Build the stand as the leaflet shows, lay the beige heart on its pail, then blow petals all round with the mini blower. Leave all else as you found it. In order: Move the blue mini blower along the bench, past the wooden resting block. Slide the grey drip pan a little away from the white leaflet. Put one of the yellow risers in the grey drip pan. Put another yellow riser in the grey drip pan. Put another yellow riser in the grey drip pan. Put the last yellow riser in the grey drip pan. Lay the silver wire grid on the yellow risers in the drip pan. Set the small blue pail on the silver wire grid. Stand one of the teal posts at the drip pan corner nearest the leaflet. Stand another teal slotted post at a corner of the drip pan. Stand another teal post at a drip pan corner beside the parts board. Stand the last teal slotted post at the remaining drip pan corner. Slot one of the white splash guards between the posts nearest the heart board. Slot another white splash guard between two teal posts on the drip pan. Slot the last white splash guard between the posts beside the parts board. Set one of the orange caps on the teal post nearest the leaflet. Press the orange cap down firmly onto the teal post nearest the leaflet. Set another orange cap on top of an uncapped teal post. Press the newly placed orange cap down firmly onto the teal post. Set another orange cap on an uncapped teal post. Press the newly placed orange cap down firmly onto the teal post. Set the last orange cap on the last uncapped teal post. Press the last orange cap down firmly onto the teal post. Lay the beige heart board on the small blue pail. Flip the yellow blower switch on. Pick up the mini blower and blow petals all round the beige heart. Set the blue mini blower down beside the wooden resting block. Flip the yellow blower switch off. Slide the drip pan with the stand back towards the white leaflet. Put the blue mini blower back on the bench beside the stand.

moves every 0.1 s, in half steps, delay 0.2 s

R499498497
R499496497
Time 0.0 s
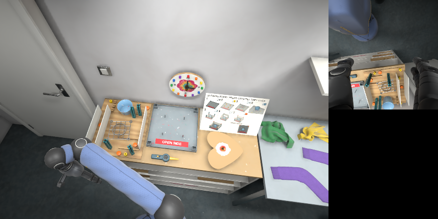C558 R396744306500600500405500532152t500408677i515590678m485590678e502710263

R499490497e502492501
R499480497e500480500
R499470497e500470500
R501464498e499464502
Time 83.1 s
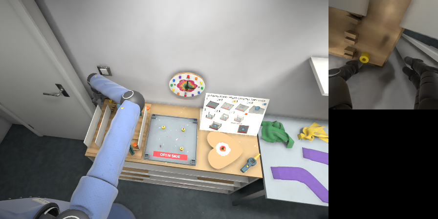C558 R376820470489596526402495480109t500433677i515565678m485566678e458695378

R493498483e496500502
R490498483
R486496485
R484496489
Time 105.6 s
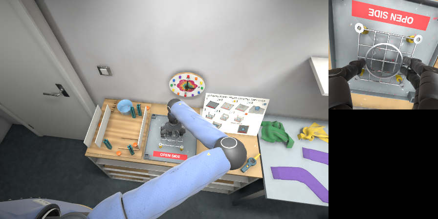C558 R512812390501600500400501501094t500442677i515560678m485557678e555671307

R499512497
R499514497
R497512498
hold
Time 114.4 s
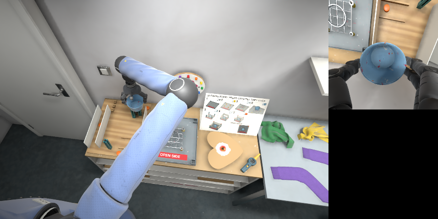C558 R451770430499600501400499503106t500433676i515562678m485562678e515643351

R601546429e577536427
R600544430e571528425
R598544429e563526427
R598544429e560526425
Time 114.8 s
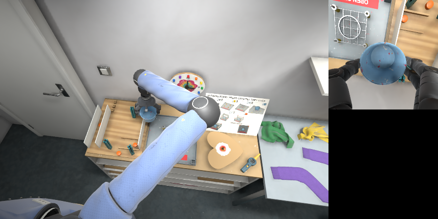C558 R473780415499600501400499503106t500433676i515562678m485562678e534651336

R597544431e556528422
R592542435e554528423
R585540437
R566528451e535532439
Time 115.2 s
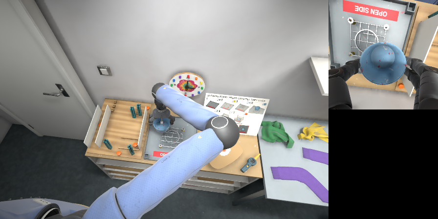C558 R496791400499600500400499503106t500433676i515562678m485562678e548656318

R543520466e526538455
R519506484e514524476
Re503508495
hold
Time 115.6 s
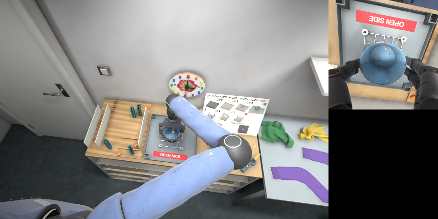C558 R511799389499600500400499503106t500433676i515562678m485562678e557663304

hold
hold
hold
hold
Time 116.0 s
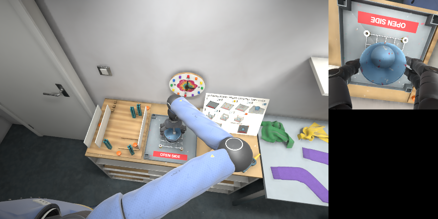C558 R512799389500600500400499503106t500433676i515562678m485562678e557664303

hold
hold
R496494499
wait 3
R497508498
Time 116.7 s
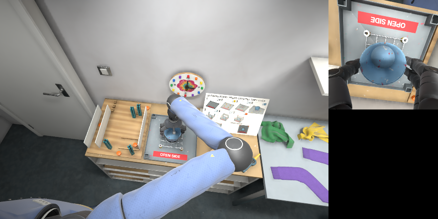C558 R512799389500600500400500503106t500433676i515562678m485562678e557664304

R496518499
R496518499
R497514501
R498514499
